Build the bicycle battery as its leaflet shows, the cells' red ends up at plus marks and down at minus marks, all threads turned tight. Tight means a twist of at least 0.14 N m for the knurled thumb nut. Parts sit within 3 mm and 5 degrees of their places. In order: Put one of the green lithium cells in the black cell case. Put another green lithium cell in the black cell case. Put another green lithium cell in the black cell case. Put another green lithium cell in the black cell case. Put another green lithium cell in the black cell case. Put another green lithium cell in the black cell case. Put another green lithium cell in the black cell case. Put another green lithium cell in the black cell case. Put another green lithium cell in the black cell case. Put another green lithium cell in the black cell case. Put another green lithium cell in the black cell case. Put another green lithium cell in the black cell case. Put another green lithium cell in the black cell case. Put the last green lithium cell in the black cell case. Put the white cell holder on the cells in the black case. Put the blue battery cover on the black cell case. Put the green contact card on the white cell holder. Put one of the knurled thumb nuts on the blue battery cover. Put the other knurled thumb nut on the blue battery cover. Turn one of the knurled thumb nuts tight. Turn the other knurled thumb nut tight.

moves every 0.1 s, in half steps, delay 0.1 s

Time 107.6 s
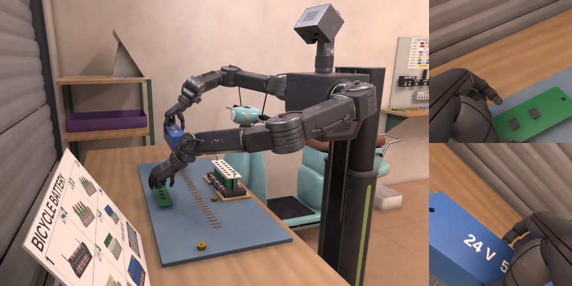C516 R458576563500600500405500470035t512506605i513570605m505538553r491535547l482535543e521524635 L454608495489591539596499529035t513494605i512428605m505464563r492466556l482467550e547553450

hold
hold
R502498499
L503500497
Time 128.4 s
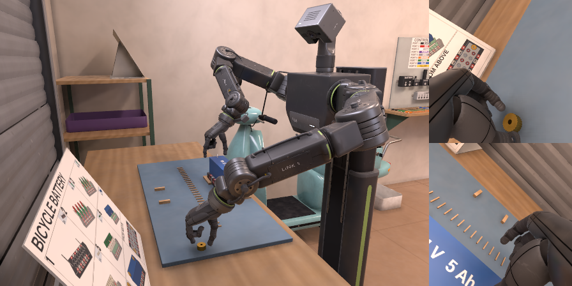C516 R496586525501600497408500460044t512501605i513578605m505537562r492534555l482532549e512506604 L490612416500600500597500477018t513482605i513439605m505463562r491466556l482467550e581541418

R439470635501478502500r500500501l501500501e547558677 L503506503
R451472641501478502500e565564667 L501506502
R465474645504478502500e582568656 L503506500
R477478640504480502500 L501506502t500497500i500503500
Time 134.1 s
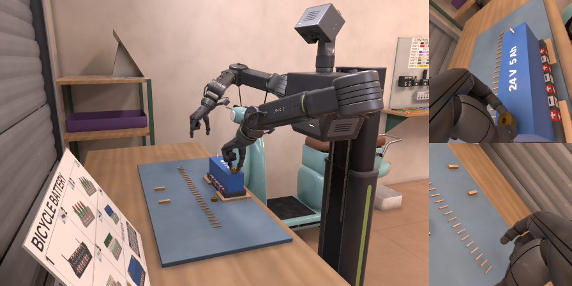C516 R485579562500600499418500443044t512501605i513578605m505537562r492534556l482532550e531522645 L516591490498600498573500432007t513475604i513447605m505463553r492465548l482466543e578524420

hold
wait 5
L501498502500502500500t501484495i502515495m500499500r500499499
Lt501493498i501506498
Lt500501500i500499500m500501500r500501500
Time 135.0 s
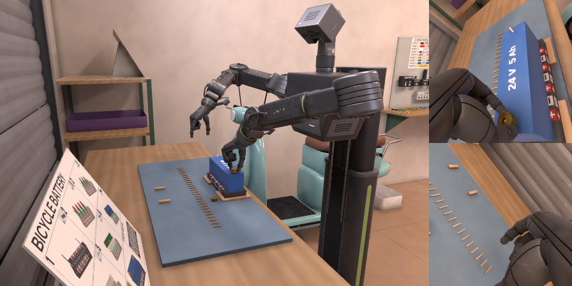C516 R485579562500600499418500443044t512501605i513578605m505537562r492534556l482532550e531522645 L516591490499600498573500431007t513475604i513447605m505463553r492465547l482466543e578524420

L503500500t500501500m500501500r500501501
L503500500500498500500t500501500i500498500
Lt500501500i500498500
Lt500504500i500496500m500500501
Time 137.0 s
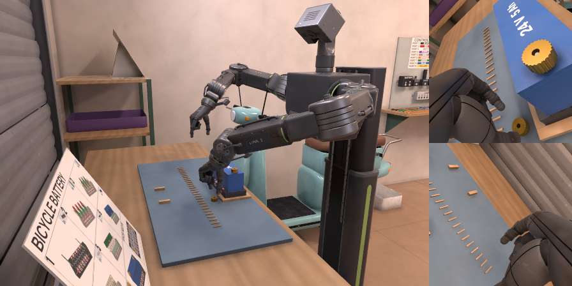C516 R485579562500600499418500443044t512501605i513578605m505537562r492534556l482532550e531522646 L499606484500600500553500415018t513482605i513439605m505464562r492466555l482467550e568538425

hold
hold
L503514500
L504530499e494514505
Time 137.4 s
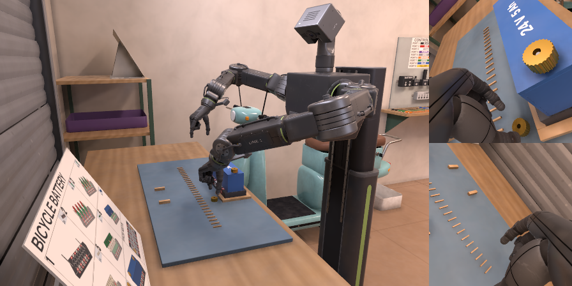C516 R485579562500600499418500443044t512501605i513578605m505537562r492534556l482532550e531522646 L498607484500600500553500415018t513482605i513439605m505464562r492466555l482467550e568538425

L503542500e492514506
L502540499t500497500i500502500
L503526500498500504500t500494500i500504500
L504510502496500508500i500504500
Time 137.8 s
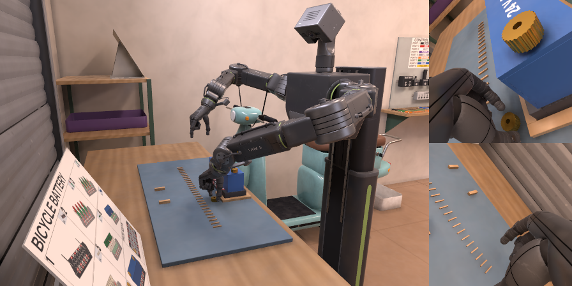C516 R485579562500600499418500443044t512501605i513578605m505537562r492534556l482532550e531522645 L498614484500600500553500415015t513480605i513441605m505464562r492466555l482467550e567540426

L504500502497500505500t500495500i500504500
Lt500495500i500504500
Lt500495500i500504500
L502500499502500499500t499500500
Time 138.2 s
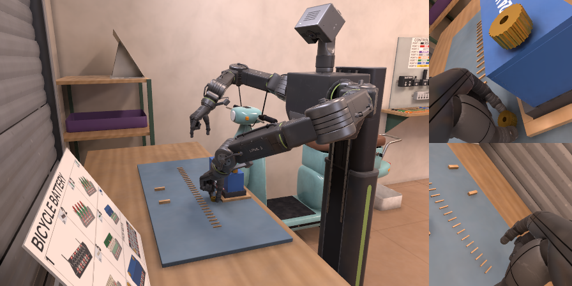C516 R485579562500600499418500443044t512501605i513578605m505537562r492534556l482532550e531522646 L499614484497600499553500415009t513475605i513444605m505464562r492466555l482467550e567540426

L502500499503500497500t500493498i501506499
L502500499502500496500t501486495i502512496m500500498r500500498l501500498
Lt502481493i503517494m500500497
L501494502500500497500t502483494r500500497
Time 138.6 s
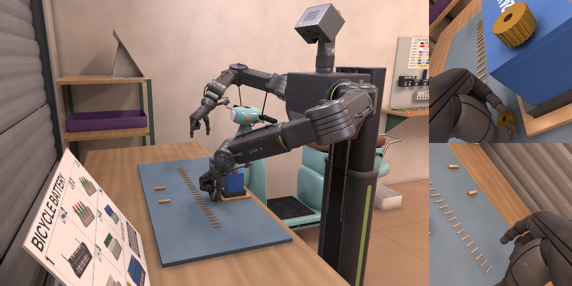C516 R485579562500600499418500443044t512501605i513578605m505537562r492534556l482532550e531522645 L498614483499600500553500415006t513473604i514445605m506464560r492466554l482467548e567541426

L502470506502502499500t502483494i502518494m500500497l501500498
L503440516502504499500r500500498
L505412543500508500500m500500497r500500498l500500498
L508396572500510500500e479440518
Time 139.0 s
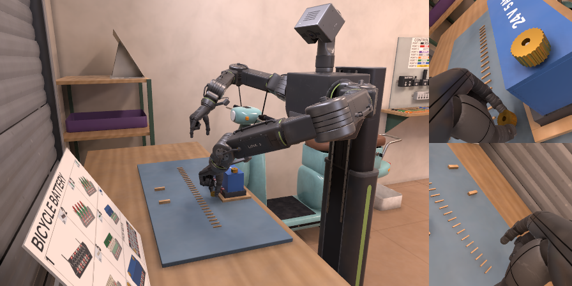C516 R485579562500600499418500443044t512501605i513578605m505537562r492534556l482532550e531522646 L499606486500600500551500414006t513473604i513446605m506463557r492467551l483467546e567537426

L510392599500514500500m500500497r500500498l500500498
L512398613500516500500
L512408623500518500500m500500498r500500498l500499498
L512418629500518500500e443452566
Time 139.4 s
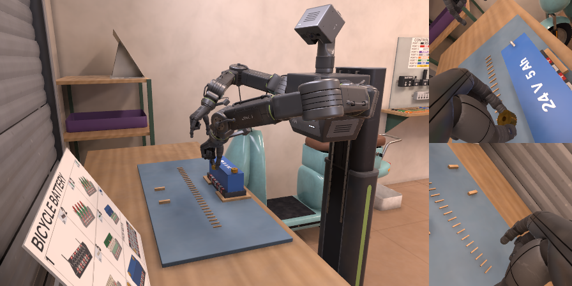C516 R485579562500600499418500443044t512501605i513578605m505537562r492534556l482532550e531523646 L500588505500600500543500410006t513473604i513446605m506463554r492467549l482467544e560526433

L513434636500518500500e438460579
L513454636502518499500m500499499r499499499l500499499e441470582
L512494610503516500500e448496572
L509524576503514500500
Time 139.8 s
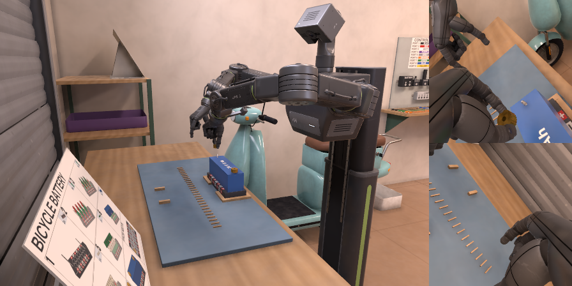C516 R485579562500600499418500443044t512501605i513578605m505537562r492534556l482532550e531522645 L502579528500600499533499406006t513473604i513446605m506463553r492466548l482465543e549520446

L507532539
Lt503483494r500499499
hold
hold
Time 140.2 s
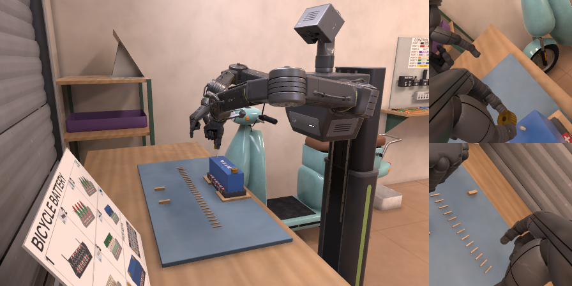C516 R485579562500600499418500443044t512501605i513578605m505537562r492534556l482532550e531522645 L502584533500600500529500404006t513473604i513446605m506463553r491465547l482465543e547523450

hold
hold
L502504499
L503508497500500503500
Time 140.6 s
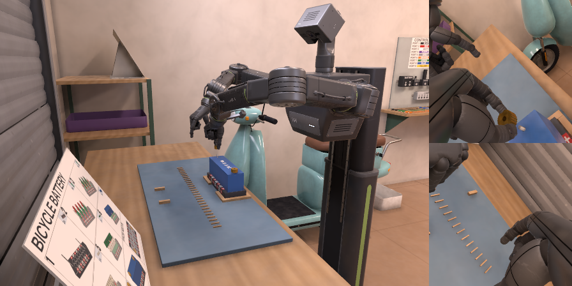C516 R485579562500600499418500443044t512501605i513578605m505537562r492534556l482532550e531523646 L502584533500600500529500404006t514473604i513446605m506463553r492465547l482465543e547523450

L503512497
L503512497
L503512497
L503514497501500502500
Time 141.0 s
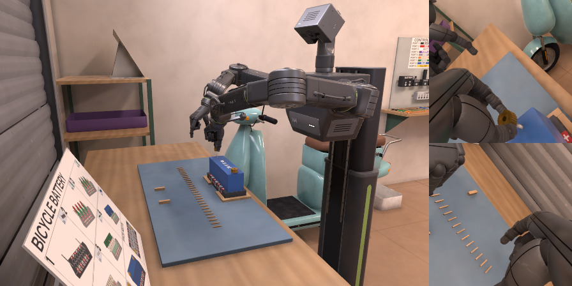C516 R485579562500600499418500443044t512501605i513578605m505537562r492534556l482532550e531523646 L502586533499600500529500404006t514473604i513446605m506463553r492465547l482465543e547524450

L503514497
L502514499
L502512499
L503512500
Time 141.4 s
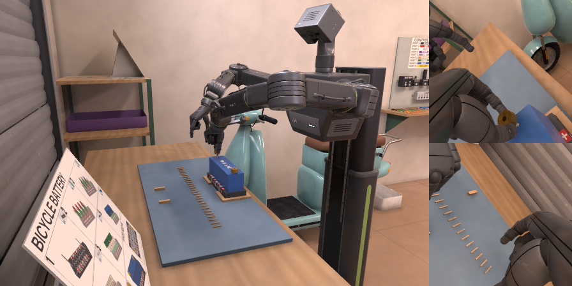C516 R485579562500600499418500443044t512501605i513578605m505537562r492534556l482532550e531523646 L502589533499600501529501404006t514473604i513446605m506463553r492465547l482465543e546525449

L504512499
L504512499
L503498497
L502496499
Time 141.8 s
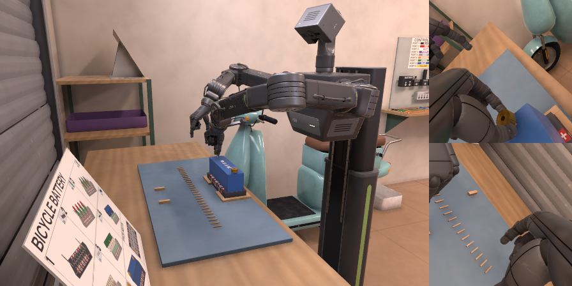C516 R485579562500600499418500443044t512501605i513578605m505537562r492534556l482532550e531523645 L502589533498600501529501404006t513473604i513446605m506463553r492465547l482465543e546526450

hold
hold
hold
hold
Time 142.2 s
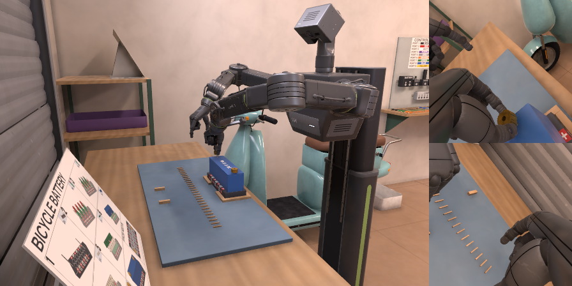C516 R485579562500600499418500443044t512501605i513578605m505537562r492534556l482532550e531523646 L502589533498600501529501404006t514473604i513446605m506463553r492465547l482465543e546526449

L504490499
L504480499
L503472497t501483494i503518493r500499500
L503470497
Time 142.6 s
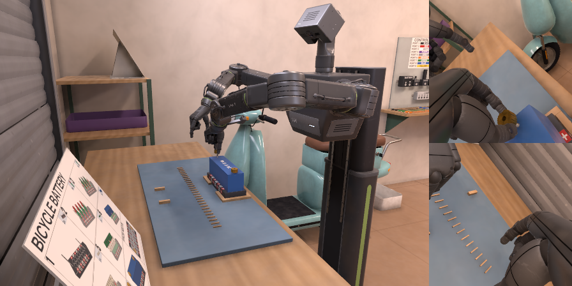C516 R485579562500600499418500443044t512501605i513578605m505537562r492534556l482532550e531523646 L502587533499600501529501404006t514473604i513446605m506463553r492465547l482465543e547525449

hold
hold
L503496500
hold
hold
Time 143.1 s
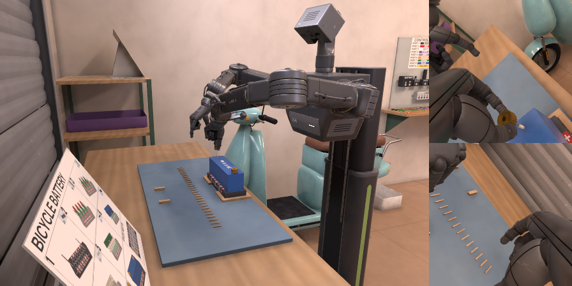C516 R485579562500600499418500443044t512501605i513578605m505537562r492534556l482532550e531523646 L502584533499600501529501404006t513473604i513446605m506463553r492464547l482465543e547524449

L503500497
L503504497500500503500
L503508497
L504512499500500503500
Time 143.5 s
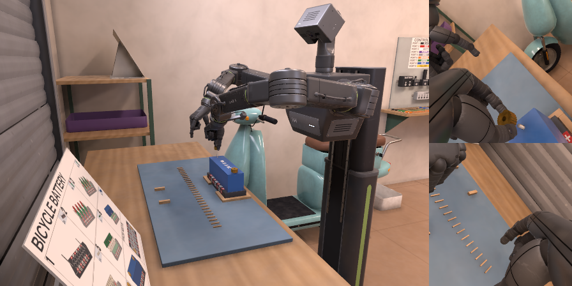C516 R485579562500600499418500443044t512501605i513578605m505537562r492534556l482532550e531523646 L502585533498600500529501404006t513473604i513446605m506463553r492464547l482465543e547524449

L504512499
L504512499500500503500
L504512499501500504500
L504512499
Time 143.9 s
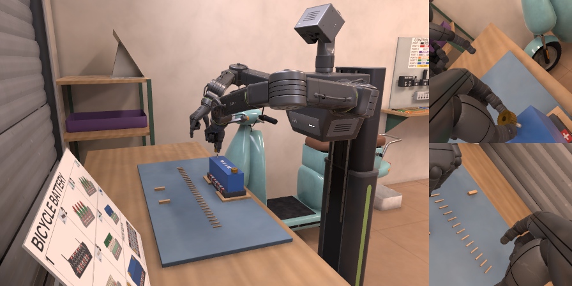C516 R485579562500600499418500443044t512501605i513578605m505537562r492534556l482532550e531523646 L502587533496600500529502404006t513473604i513446605m506463553r492464547l482465543e547525449

L503512497
L503512497
L502512499
L502512499e497500505
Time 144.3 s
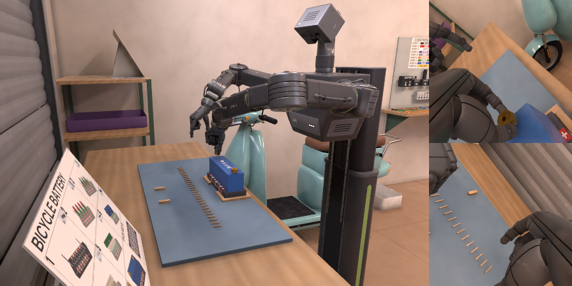C516 R485579562500600499418500443044t512501605i513578605m505537562r492534556l482532550e531523646 L502590533495600501529502404006t513473604i513446605m506463553r492464547l482465543e547526449

L502512499e497500505
L503510497e498504501
hold
L502498499
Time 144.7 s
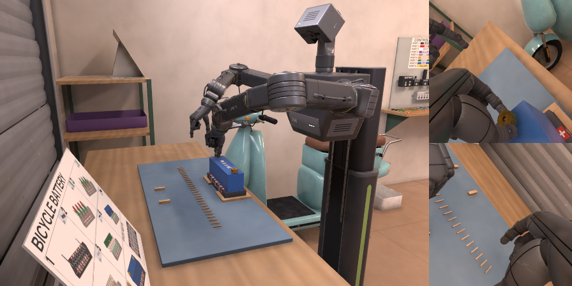C516 R485579562500600499418500443044t512501605i513578605m505537562r492534556l482532550e531522646 L502591533495600501529502404006t513474604i513446605m506463553r492464547l482465543e546526449

L502498499
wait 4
R503496497500496500500i500499500 Lt502484494i502516494
R508490491500476500500t500505500i500493500 L504500499500500503500t501492498i501508498
R511482483500454500500t500511500i500488500 Lt499500500i501500500
R516482473500438500500t500511500i500488500 Lt500501500i500499500
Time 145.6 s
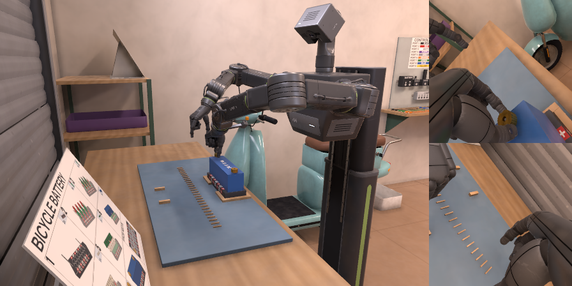C516 R485578561501600499423500437040t512503605i513574605m505537562r492534556l482532550e531522646 L502591533495600501529502404007t513474604i513446605m506463553r492464547l482465543e547526449

R518488469500432500500t500510500i500490500 Lt500501500i500498500
R523496465500430500500t500508500i500495500 Lt501502500i500498500
R523500465498430501500t500499500 L502496499500498497500t500503500i500497500
R523502462498430501500t501505499i501491499m500500499r500500499l500501499e472500474 L503476495500488497500t500506500i500495500m500501504r500502502l500502502
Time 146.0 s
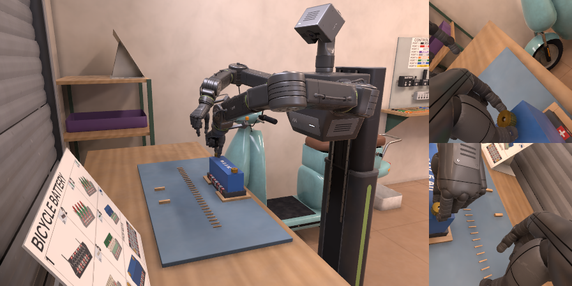C516 R488577556501600500454500411022t512515605i513563605m505537562r492534556l482532550e529522643 L502591533494600501529502404011t513477605i514443605m506463553r492464547l482465543e547526449

R523504462498430501500t500502500i500498500m500500501r500500499l500501500e467502467 L507458486500476497500i499497500m500500505r500502505l500502505
R526508462500428500500t500506499i500495499m499500500e461502457 L512454471500458500500i499498500m500500506r500502505l500501503
R526508462500428500500t500501500i500503500m500500501r500500501 L515466456500444500500m500500505r500500503l500500502
R525510461500428500500 L519478448502434499500m500500504r500500502l501500501
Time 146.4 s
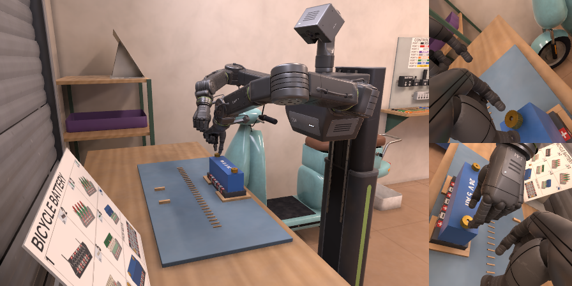C516 R492578550501600500496500400016t513519604i513558605m505537562r492534555l482533550e523523637 L503586530496600500545502411018t513482605i513439605m506463559r492467552l482467547e550515447

R525510461498430501500 L521486441502432499500r500500502
R525512461498430501500 L522490439500430497500m500500502l500500501
R523514462498430501500t500499500 L521492438500430497500r500500502l500500501
R523516462500430500500e459512433 L522496437502430499500l500500501
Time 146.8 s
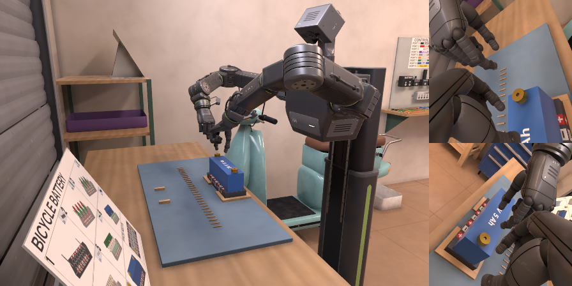C516 R496580543500600500538500407018t513518604i513561605m505537562r492534556l482533550e516526628 L506583519497600499577501436018t513482605i513439605m506463562r492467554l482467548e557510442

R524516464501430502500e461512429 L521498435502430499500l500500501
R524516464501430502500e464512426 L521500435502430499500l500500502
R523518465498428501500e467514423 L522502437500430497500
R520522470500430500500e471512422 L522504437500428497500
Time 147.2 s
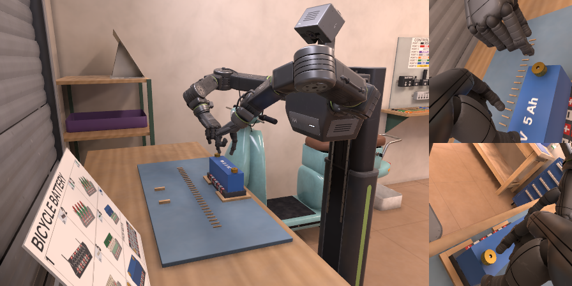C516 R500583537500600501573500432019t513518604i513561605m505537562r492534556l482533550e510528616 L510583508498600499596502473018t513482605i513439605m506463562r492467555l482467550e561511436

R518524475500434500500e477500423 L522506437500428497500
R513518484500454500500e485494442 L521508438500428497500e505498496
L522510442499430498500e497476515
L521516448499430498500e490454535
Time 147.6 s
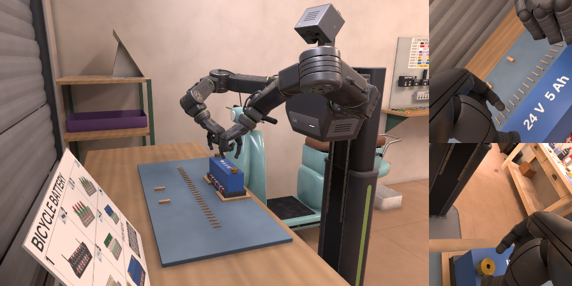C516 R502587533500600500592500462019t513518604i513561605m505537562r492534556l482533550e507527605 L513584497499600501599501516018t513482605i513439605m506463562r492467555l482467550e562511435

L518518456499434498500e486444548
L511514470499454498500e488458539
L506508485499476498500
R502500499
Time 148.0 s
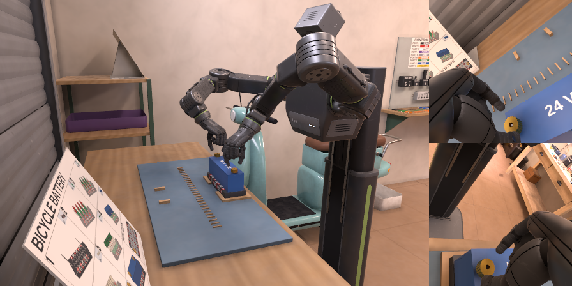C516 R502587533500600500593500462019t513518604i513561605m505537562r492534556l482533550e507527605 L516587490499600501587500549018t513482605i513439605m506463562r492467555l482467550e561503441

hold
hold
R503506500 L503506500
R501514502 L503516500
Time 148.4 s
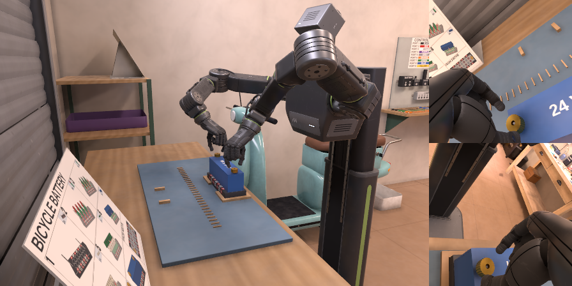C516 R502587533500600500593500462019t513518604i513561605m505537562r492534556l482533550e507527605 L516587490500600500587500550018t513482605i513439605m506463562r492467555l482467550e560503442

R501522502 L503522500
R501522502t500502500i500499500 L501522502t500497500i500503500
R503516500t500504500i500497500 L501514502t500495500i500505500
Rt500504500 L503506500500502500500t500495500
